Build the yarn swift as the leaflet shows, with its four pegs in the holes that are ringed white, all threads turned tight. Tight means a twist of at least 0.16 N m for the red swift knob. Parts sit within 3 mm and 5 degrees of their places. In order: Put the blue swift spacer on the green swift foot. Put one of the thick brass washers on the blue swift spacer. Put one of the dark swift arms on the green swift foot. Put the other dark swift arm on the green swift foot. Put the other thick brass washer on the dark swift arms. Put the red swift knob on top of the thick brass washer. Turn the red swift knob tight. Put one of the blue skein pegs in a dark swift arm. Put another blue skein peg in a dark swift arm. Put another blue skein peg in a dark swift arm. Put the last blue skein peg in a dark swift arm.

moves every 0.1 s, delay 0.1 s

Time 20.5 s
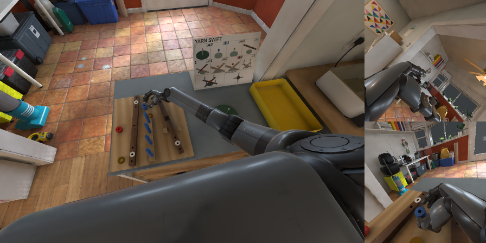C562 R445664367430561464454499589031t517524623i526573624m506572624r487540565e544605299 L364502300489500599596524511096t517513622i529394623m506393625r482393621e383576199 E487562

R494507497t500501501i500496500m500496501r500500502
R497504499i500495500
R499502499t500503500i500495500m500496500
Rt500506499i500498500m500498499
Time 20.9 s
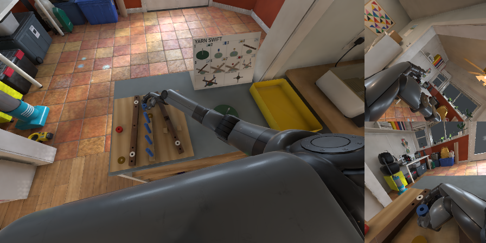C562 R443666366430562465454499589028t517524624i526569625m506568625r487540567e542605299 L364502300489500599596524511096t517513622i529394623m506393625r482393621e383576200 E487562

Rt501516495i500494498m500494497r500500498
R500500500t502525492i499490497m500490496r500500497
Rt502521494m500491497
R500499500t502519495i499489497m500490497r500500497
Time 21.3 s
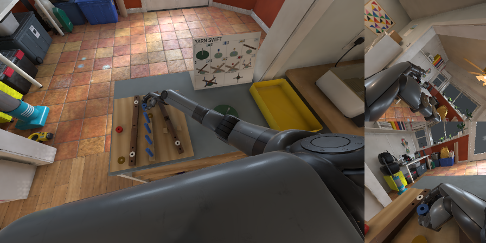C562 R443666366430562465455499589024t517527623i526569624m506568624r487540564e542605299 L364502300489500599596524511096t517513622i529394623m506393625r482393621e383576200 E487562

R500495500t502518495r500500497
R501488500m500491497
R505477499t502517496i499490498r500500497
R511469499500501500500t502516496i499491498m500493498
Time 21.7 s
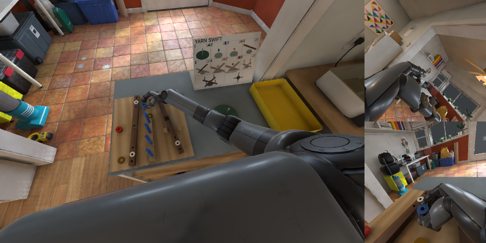C562 R444661366430562465455500589024t517527623i526569624m506567624r487540561e546606298 L364502300489500599596524511096t517513622i529394623m506393625r482393621e383576199 E487562

R523466498500502501500t502515496r500501497
R535466496500502501500t502514496
R545470494500503500500t502513497i499492498m500494498r500501498
R549474494500503500500r500501498
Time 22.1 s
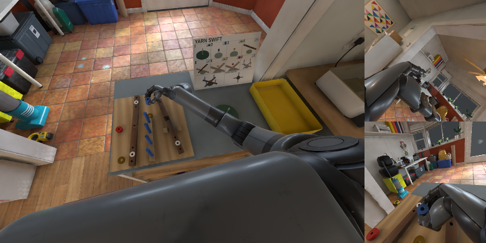C562 R455649365429562467457499590025t517526623i525569625m506567624r487541558e558608294 L364502300489500599596524511096t517513622i529394623m506393625r482393621e383576200 E487562

R553478494499503501500t502512497i499493498
R554481494499503501500m500495498r500501499
R555484493500502500500
R556486493500502500500
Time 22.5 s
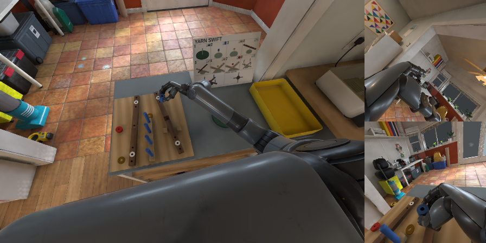C562 R477640363427562471463499593025t517526623i526569624m506567624r487542556e576609285 L364502300489500599596524511096t517513622i529394623m506393625r482393621e383577200 E487562

R557488493499503500500
R557490494500503501500t502513496i499492498m500494498
R557491494500503501500
R557492494500503500500
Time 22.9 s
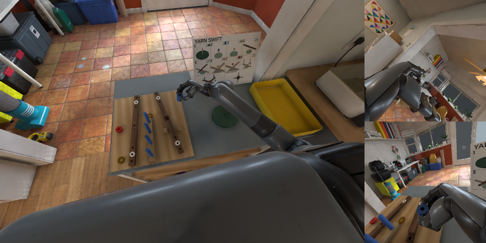C562 R501635360426562475467499594025t517526623i526569624m506567624r486542556e593604276 L364502300489499599596524511096t517513622i529394623m506393625r482393621e383576200 E487562

R557494494499503500500t501515496i499491498
R558496494499503500500t502517496m500493498
R558497494500503500500i499490498
R558498494500502500500
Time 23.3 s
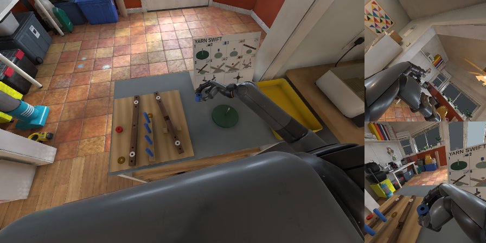C562 R528632357424562479473499596024t517527623i526569625m506567624r486542556e608594262 L364502300489500599596524511096t517513622i529394623m506393625r482393621e383576200 E487562

R558500494500502500500t502516496
R557502494500503501500t502515496i499491497
R556506494500503501500t502514497i499491498m500494498
R552509494500503500500t502513497i499492498
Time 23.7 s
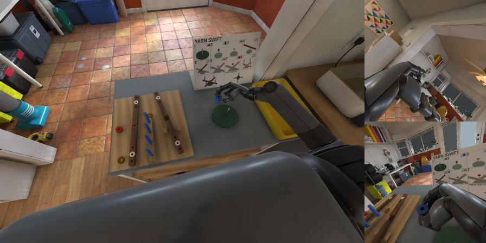C562 R552633355423561483477499597025t517526623i525569624m506567624r486542556e612591253 L364502300489500599596524511096t517513622i529394623m506393625r482393621e383576200 E487562

R542513495
R531516497499501500500t501513497m500495498
R515515499t501512497i499493498
R504512500
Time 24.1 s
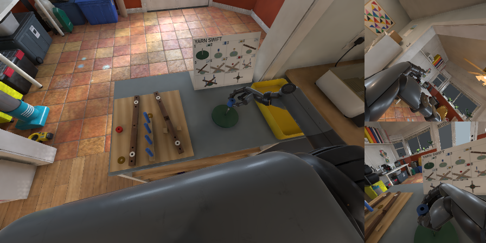C562 R566638354423561484479499598025t517526623i525569625m506567624r486542556e611592251 L364502300489500599596524511096t517513622i529394623m506393625r482393621e382576200 E487562

R500507500
hold
hold
R500501500500500499500
R500504500502500496500t502513496i499492498
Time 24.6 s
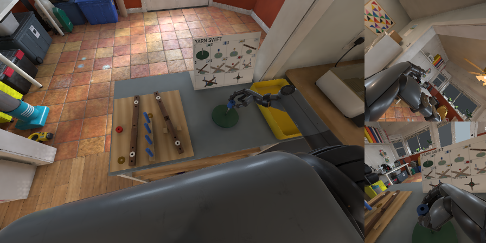C562 R566640354423561484479500598025t517526623i526569624m506567624r486542556e610593251 L364502300489500599596524511096t517513622i529394623m506393625r482393621e383576200 E487562

R499506501503500493500
R499508500502501494500e504495499
R500509500501500496500t502515497m500494498
R500509500t502516496i499491498m500493498
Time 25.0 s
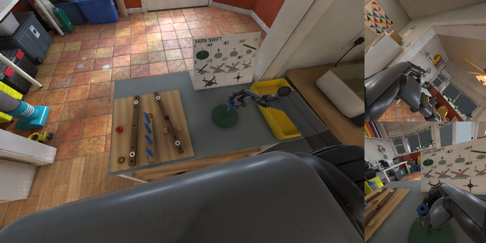C562 R566644354428568486479499598025t517526623i526569624m506567624r486542556e611592251 L364502300489500599596524511096t517513622i529394623m506393625r482393621e383576200 E487562

R500507501t502517496i499490498
R500507500t502516496
R500507500t502515496i499491498
R500507500m500494498
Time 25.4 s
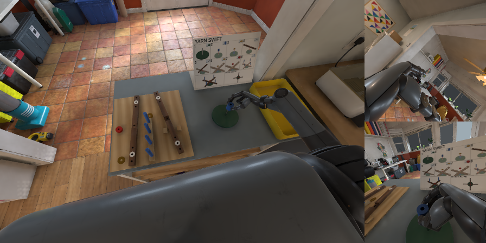C562 R566647354428568486479498598024t517527623i525569625m506567624r486542556e610593251 L364502300489500599596524511096t517513622i529394623m506393625r482393621e383576200 E487562

R500507500t502513497i499492498m500495498
R500511500t501513497
R500515501t501512497
R500516501m500496499
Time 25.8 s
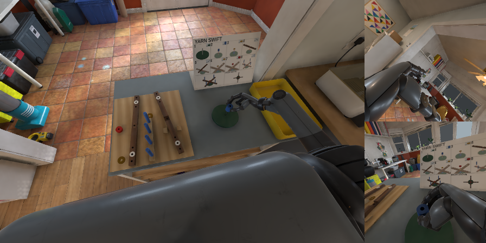C562 R566650354428568486479498598025t518526623i525569625m506566624r486542556e609594252 L364502300489500599596524511096t517513622i529394623m506393625r482393621e383576200 E487562

R500516500500501500500i499493498
R500517501
R500517501
R500516501
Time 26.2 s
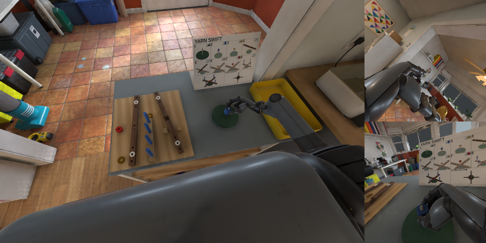C562 R566657354428568486479498598025t517526623i525568624m506566624r486542556e607597253 L364502300489500599596524511096t517513622i529394623m506393625r482393621e383576200 E487562

R500515501
R500511501
R500507501
Rt501514497
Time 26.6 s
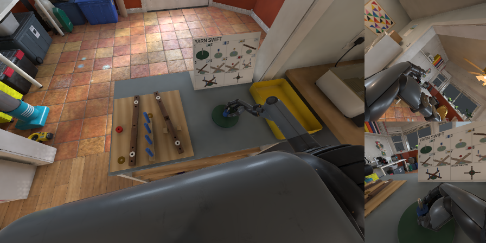C562 R566663354428568486479498598025t517525623i525568624m506566624r486542556e604600255 L364502300489500599596524511096t517513622i529394623m506393625r482393621e383576200 E487562

R500502500
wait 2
Rt500511498i500495499m500498499
Rt500504500i500498500m500499500
Rt500499500i500501500m500501500
Rt500499500i500501500m500501500
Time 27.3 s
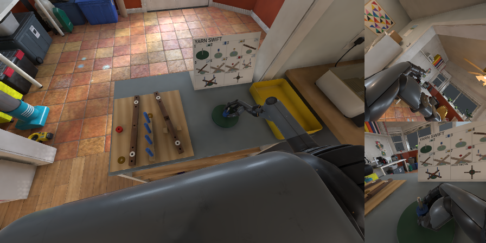C562 R566664354428568486479498598026t517524624i525568625m506566624r486542556e604600255 L364502300489499599596524511096t517513622i529394623m506393625r482393621e383576200 E487562

Rt500498500i500502500m500502500
Rt500498500i500503500m500503500
Rt500495499i501506500m500508500r500499502
Rt500494499m500508500r500499505
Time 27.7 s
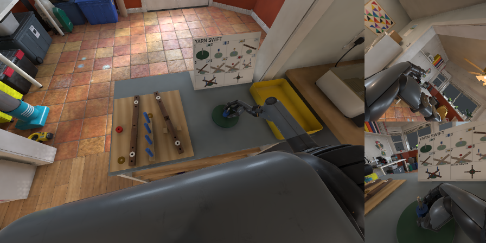C562 R566664354428568486479498598031t517522624i526571624m506569624r486542556e604600255 L364502300489500599596524511096t517513622i529394623m506393625r482393621e383576200 E487562

Rt500496500i500504500r500500506
Ri500502500r500499505
R500499500r500499505
R500496500m500501500r500499504
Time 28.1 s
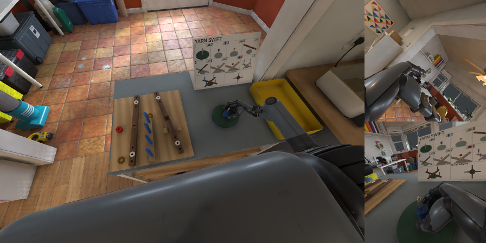C562 R566664354428568486479498598042t517517624i526576624m506576624r487541563e604600255 L364502300489500599596524511096t517513622i529394623m506393625r482393621e383576200 E487562

R500490500
R500481500r500500502
R501473500
R500470500
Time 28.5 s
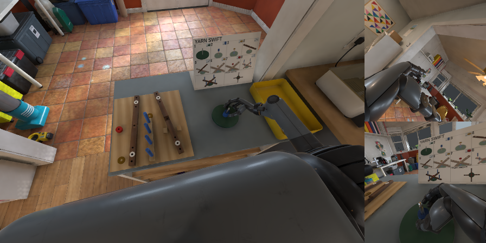C562 R566658354428568486479498598042t517517624i526576624m506576624r487540566e606598253 L364502300489500599596524511096t517513622i529394623m506393625r482393621e383576200 E487562

R500471500e511486495
R500478500e509489497
R500486500
R500494500
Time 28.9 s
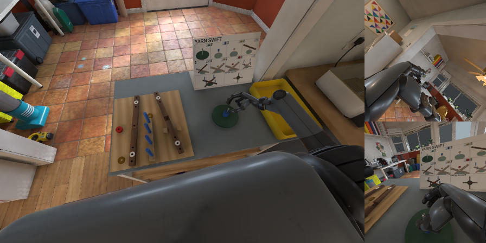C562 R566647354429569486480498598042t517517624i526576624m506577624r487540567e611593251 L364502300489500599596524511096t517513622i529394623m506393625r482393621e383576200 E487562

hold
hold
Rt499499500i500502500m500499500
Rt500493501i501509502m500491497
Rt500482501i502518502m500475480
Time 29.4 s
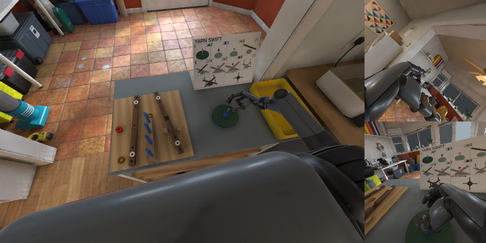C562 R566647354428568486479498598043t517517624i526577625m506576624r487540567e611593251 L364502300489500599596524511096t517513622i529394623m506393625r482393621e383576200 E487562

Rt500478500i502525500m500469461
Rt500477497i502517498m500479461
Ri501512497m500492472
Rm500498489
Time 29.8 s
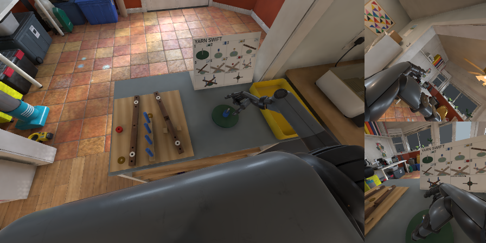C562 R566647354428568486479498598066t517490623i529602624m506545581r487540567e611593251 L364502300489500599596524511096t517513622i529394623m506393625r482393621e383576200 E487562

Rm500499494
Ri500501500
R499500500t500509502i499492502
R495499500500499499500t500515502i499486502m500500499
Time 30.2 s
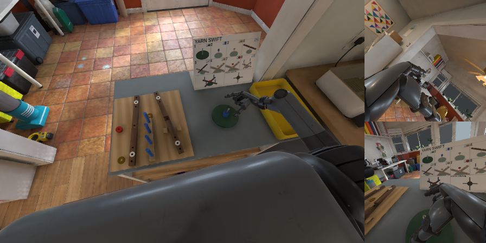C562 R566647354428568486479498598070t517488622i529606624m506544576r487540567e611593251 L364502300489500599596524511096t517513622i529394623m506393625r482393621e383576200 E487562

R489499500501497498500t500517498i499485500
R479498501501495496500t500513493i499490496
R469497501501492494500t500511487i499490490
R458496501502490493500t500508490i499490488
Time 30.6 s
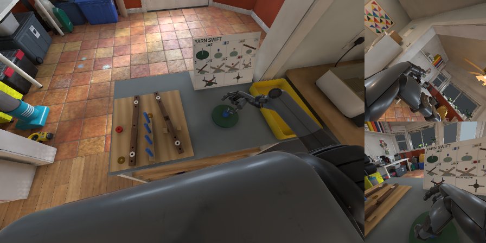C562 R559646354432571483474499597042t517507619i527588623m506544575r487540567e611592252 L364502300489500599596524511096t517513622i529394623m506393625r482393621e382576200 E487562

R450495500503488492500t500506500i499493499m500500499r500500499
R446495500504487491500t500500498i500501498r500499500
R445496500505487490500t500501498i500499498r500499500
R444496500505488490500t501507497i500492495m500500498r500500499
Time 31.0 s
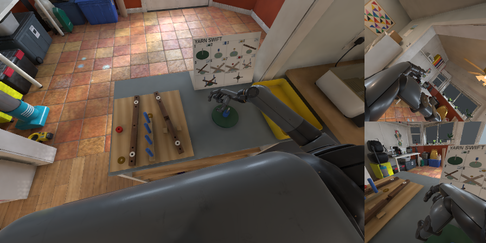C562 R536645354448581475455498589032t517513612i527580615m506544574r487540567e609593264 L364502300488500599596524511096t517513622i529394623m506393625r482393621e383576200 E487562

R443496500505487491500t500500498i500501498m500500501r500501500
R445497500506487492500t500501500i500501500m500500501
R444498500506487492500t500505499i500496499m500500499r500500499
R444499499506487492500t500499500i500501500m500500501r500500501
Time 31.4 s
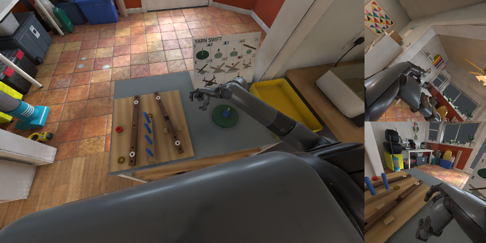C562 R515644353462588473440499580029t517515611i527579613m506544575r487541566e604595274 L364502300488500599596524511096t517513622i529394623m506393625r482393621e383576200 E487562

R445500499507487492500t500503500i500496499m500500498r500500499
R445501499508487492500t500506499i499493498m500500497r500500497
R444503499508487493500i499491497r500500497
R445504499508488494500i500495498m500500497r500500497
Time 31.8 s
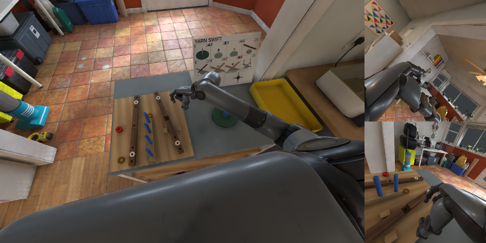C562 R489645353480595477424499564018t517522610i526570611m506544571r487540564e586601291 L364502300488500599596524511096t517513622i529394623m506393625r482393621e383576200 E487562

R446506499508487494500t500494498i501506498m500500503r500500503
R446509498509487494500t500491498i501510499m500500504
R447512498509487495500t500491499
R449518498509488496500
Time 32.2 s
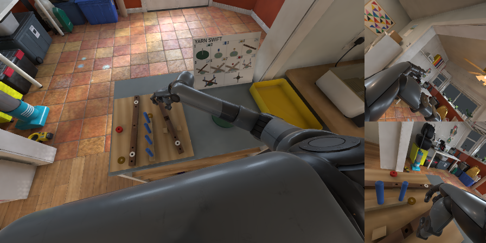C562 R469648353491598485414500550026t517517608i527576609m506544574r487540566e572601299 L364502300488500599596524511096t517513622i529394623m506393625r482393621e383576200 E487562

R455523498510488496500
R467526498509490497500
R479526499507492498500
R491521500504494499500
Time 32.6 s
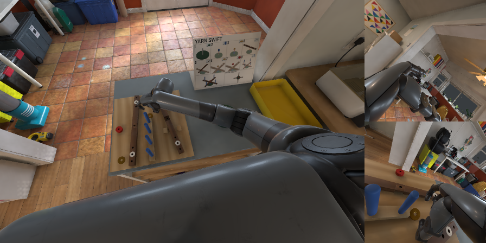C562 R452660353499600498406500534030t517514608i527579609m506544575r487541567e553601304 L364502300488500599596524511096t517513622i529394623m506393625r482393621e383576200 E487562

R497513500502497500500
R500507499501499500500
R501503499
hold
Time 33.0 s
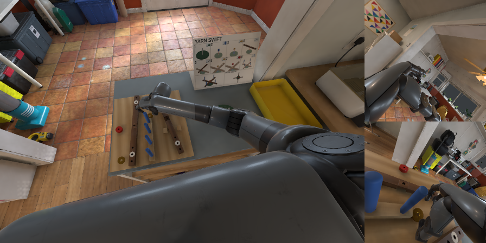C562 R451663352500600500405500531030t517514608i527579609m506544575r487541567e551601304 L364502300489500599596524511096t517513622i529394623m506393625r482393621e383576199 E487562

hold
hold
R500506502
R500513503
R500518502
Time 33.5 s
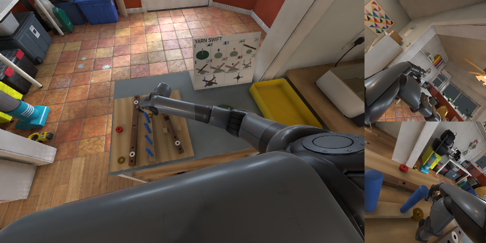C562 R451664353500600500405500531030t517514608i527579609m506544575r487541567e551601304 L364502300489500599596524511096t517513622i529394623m506393625r482393621e383576200 E487562

R500520501501501500500
R500518500
R500513500
R501507500
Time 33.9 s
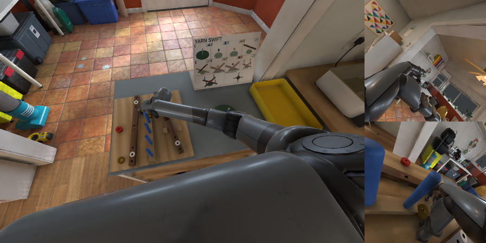C562 R451673353500600500405500531030t517514608i527579609m506544575r487541567e547603302 L364502300489500599596524511096t517513622i529394623m506393625r482393621e383576200 E487562

hold
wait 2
R500502500
Rt500503500i500497500
R500501500t500505500i500495500
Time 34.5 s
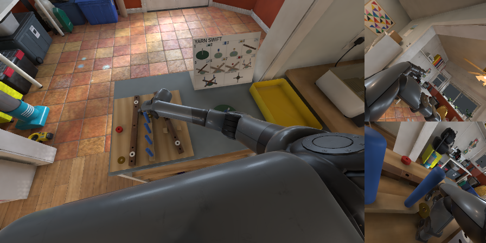C562 R450673354500600501405500531030t517514608i527579609m506544575r487541567e547603302 L364502300489500599596524511096t517513622i529394623m506393625r482393621e383576200 E487562

hold
Rt500504500i500495500
Rt500503500i500495500
Rt500503500i500495500
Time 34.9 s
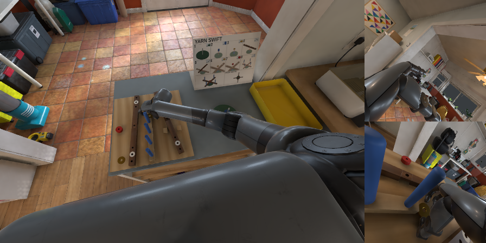C562 R451673354500600501405500531022t517520608i526572609m506544575r487540567e547603302 L364502300489500599596524511096t517513622i529394623m506393625r482393621e383576200 E487562

Ri500495500
Rt500503500i500495500
Rt500499500i500499500
Rt500501499i500497498m500500498r500500498
Rt500502499m500500497r500500497
Rt501504499i500496498
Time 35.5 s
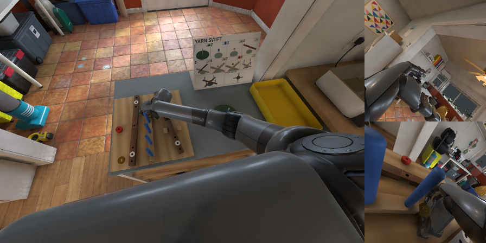C562 R451673354500600501405500531019t517521607i526569609m506544573r487541565e547603302 L364502300489500599596524511096t517513622i529394623m506393625r482393621e383576200 E487562

Ri500496499m500500497r500500497
Rt500503499m500500497r500500497
R500501500m500500497
R500500500m500500497r500500497
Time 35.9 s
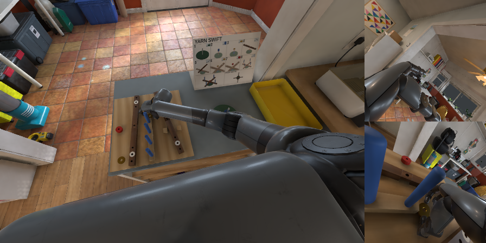C562 R451673354500600501405500531018t517522608i526569609m506544570r487541562e547603302 L364502300489500599596524511096t517513622i529394623m506393625r482393621e383576200 E487562

R500496500
R501491500m500500497r500501498
R503481500
R508473500500501500500
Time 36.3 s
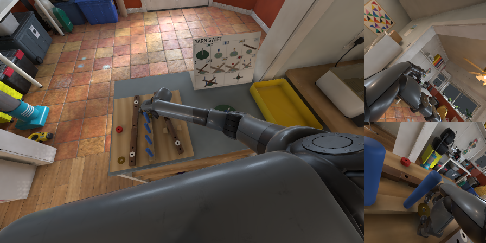C562 R451669353500600501405500532018t517522608i526569609m506544566r487541559e550602302 L364502300489500599596524511096t517513622i529394623m506393625r482393621e383576199 E487562

R518468500500503500500i500495498m500501499r500501499
R529468500499504500500
R539471500499506500500
R546474501500507500500
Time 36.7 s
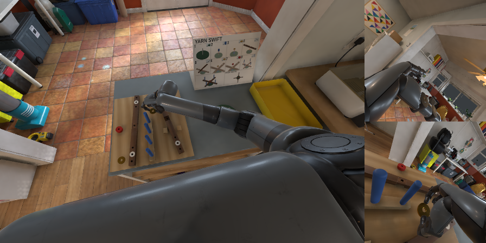C562 R462656353499600500407499537018t517522608i526569609m506545565r487542558e563602302 L364502300489500599596524511096t517513622i529394623m506393625r482393621e383576200 E487562

R550478500500507500500
R551481500499507500500
R552485500499506499500
R553487500499507499500
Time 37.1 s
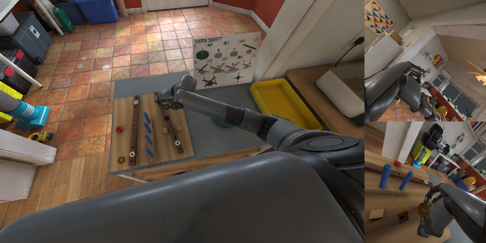C562 R484647354499600501412499547018t517522608i526569609m506545565r487542558e582600296 L364502300489499599596524511096t517513622i529394623m506393625r482393621e383576200 E487562

R553489500499507500500
R554491500499507500500
R554492500500507499500
R554493500500507499500e536477479
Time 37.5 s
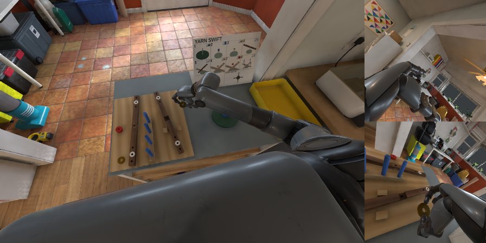C562 R507643354499600500417499556018t517522608i526569609m506545565r487542558e598594286 L364502300489499599596524511096t517513622i529394623m506393625r482393621e383576200 E487562

R553495500499507500500
R554496500499507500500
R554497500500507499500
R554499500500507499500
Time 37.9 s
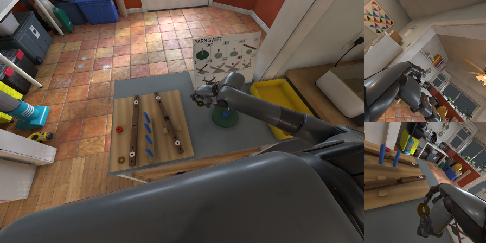C562 R530641354500600500423499564018t517522608i526569609m506545565r487542558e612583276 L364502300489500599596524511096t517513622i529394623m506393625r482393621e383577199 E487562

R555501500499507500500
R553503500499506500500
R552506500500506500500
R548509500500506499500
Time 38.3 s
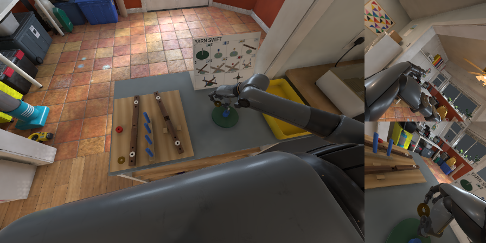C562 R553642354499600500430499571018t517522608i526569609m506545565r487542558e620570267 L364502300489499599596524511096t517513622i529394623m506393625r482393621e383577200 E487562

R538513500500505499500
R526516501
R514515501500501500500
R504511500
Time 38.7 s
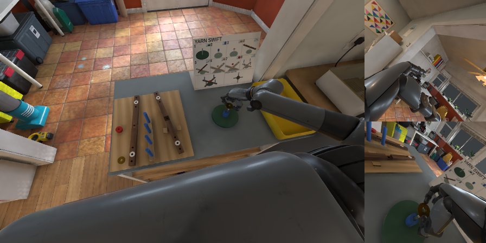C562 R565647354500600500433500574018t517522608i526569609m506545565r487542558e622567264 L364502300489500599596524511096t517513622i529394623m506393625r482393621e383577200 E487562

R500506500
R500503500
hold
hold
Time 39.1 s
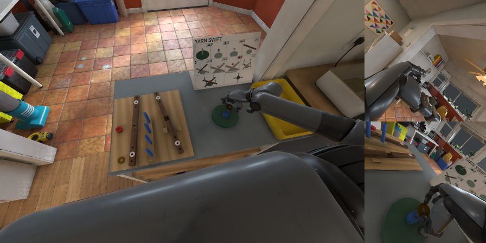C562 R565650354500600500433500575018t517522608i526569609m506545565r487542558e622568264 L364502300489500599596524511096t517513622i529394623m506393625r482393621e383576200 E487562

hold
R500501500
R501502500
R501502500
R501502500
R501504500
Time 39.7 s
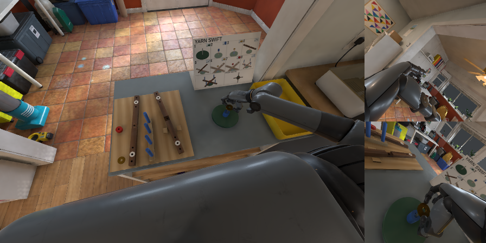C562 R565651354500600500433500574018t517522608i526569609m506545565r487542558e621569264 L364502300489500599596524511096t517513622i529394623m506393625r482393621e383576200 E487562

R500506500
R500505500
R500504500
hold
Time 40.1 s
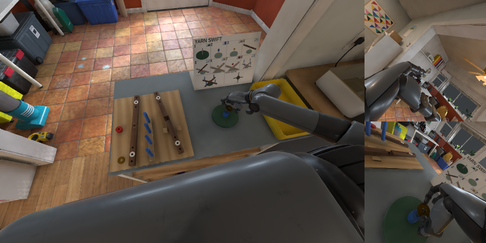C562 R565653354500600500433500575018t517522608i526569609m506545565r487542558e621570264 L364502300489500599596524511096t517513622i529394623m506393625r482393621e383576200 E487562

hold
hold
R501503500
R501506500
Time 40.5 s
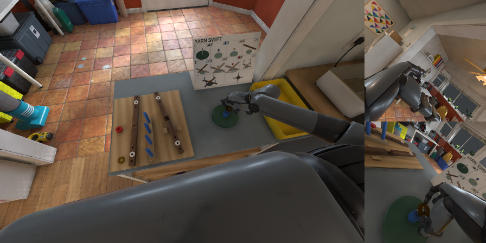C562 R565653354500600500433500575018t517522608i526569609m506545565r487542558e621571264 L364502300489500599596524511096t517513622i529394623m506393625r482393621e383576200 E487562

R500507500
R500507500
R500510500
R500513500
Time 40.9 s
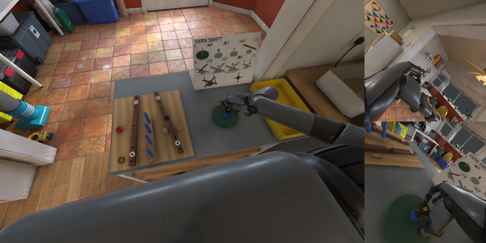C562 R566657354500600500433500574018t517522608i526569609m506545565r487542558e620573264 L364502300489500599596524511096t517513622i529394623m506393625r482393621e383576200 E487562

R500512500
R500508500
R500505500
R500503500
